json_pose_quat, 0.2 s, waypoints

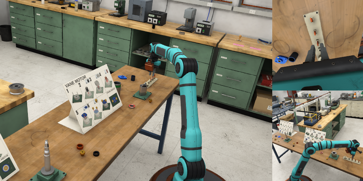R 434 -755 76, 0 0 -100, -96 26 0, 18. Camera 267 1308 924, 12 -89 -44, -98 -18 11
{"arm": {"position": [0.434, -0.755, 0.076], "rotation": [0.001, 0.607, -0.795, 0.000], "gripper": 0.018}}

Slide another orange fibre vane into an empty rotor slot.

{"arm": {"position": [0.434, -0.756, 0.056]}}
